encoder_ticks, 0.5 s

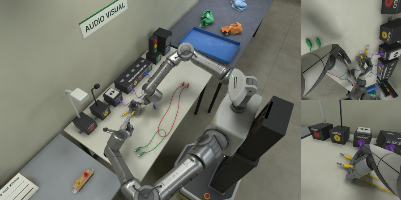R joints 105 24 -108 88 -129 36 -49, 641 147 18, 2 51 -86, 100 -3 0, 0, tips 18 38 121, 19 62 123, 7 47 77, -11 43 68. L joints 42 90 -52 104 -43 50 -70, 564 273 155, 30 -95 -8, 3 -7 100, 11, tips 17 -31 122, 18 -71 123, 7 -47 80, -11 -44 71. Torso joints 559. Base. Camera 95 737 1206, 34 -51 -79, -83 -56 0
3238,2319,821,3054,576,2455,1489,0,18,38,121,19,62,123,7,47,77,-11,43,68,2525,3068,1451,3233,1558,2615,1257,11,17,-31,122,18,-71,123,7,-47,80,-11,-44,71,559,0,0,2048

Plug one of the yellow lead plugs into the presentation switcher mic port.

3283,2341,821,3063,648,2445,1445,0,19,51,117,21,50,117,7,47,71,-11,45,62,2526,3068,1451,3232,1557,2614,1257,12,17,-31,122,18,-69,123,7,-47,80,-11,-44,71,559,0,0,2048
